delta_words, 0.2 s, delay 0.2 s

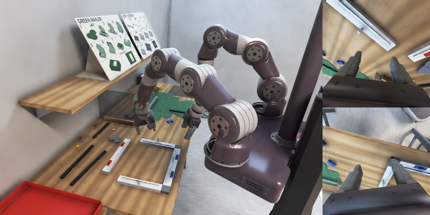R 154 600 957, -25 95 20, 10 23 -97, 73. L -54 611 976, 10 92 37, -96 18 -21, 73. Base. Camera 681, 2 44 90, 100 -4 0

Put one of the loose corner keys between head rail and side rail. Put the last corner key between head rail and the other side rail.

R right 2 away 25 tipnear 6 cw 30 tipleft 4 L left 17 up 2 away 10 tipaway 8 cw 16 tipleft 10 B500500500
